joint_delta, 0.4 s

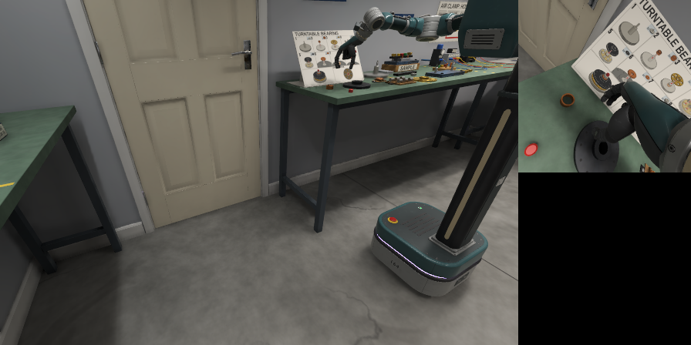R joints 79 5 -80 89 45 -84 66, 558 173 956, 0 -1 -100, 97 26 0, 56, tips 15 11 124, 24 82 126, 6 82 125, -10 40 66, -21 39 60. Torso joints 669. Base. Camera -438 1152 1100, 78 -38 -50, -45 -89 -2

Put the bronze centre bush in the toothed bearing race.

R493386434344499602485501t500500500i500500500m500500500r500500500l500500500 B500500500
